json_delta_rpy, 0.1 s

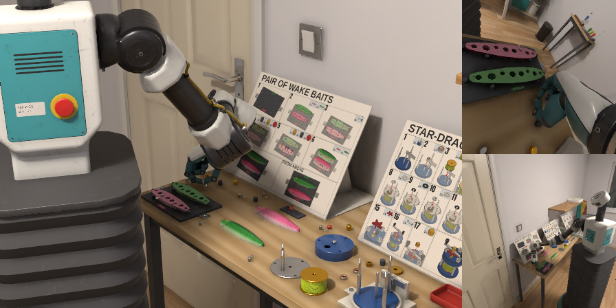R 419 -372 12, 0 0 -100, 33 94 0, 0, tips 17 36 106, 19 54 108, 7 44 68, -10 41 61, -21 40 55. Base. Camera -1373 -64 837, 91 -20 -38, -22 -98 -2

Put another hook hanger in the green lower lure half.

{"arm": {"position": {"x": -0.9, "y": 0.8, "z": 4.6}, "rotation": {"roll": -0.1, "pitch": 0.0, "yaw": -4.0}}}
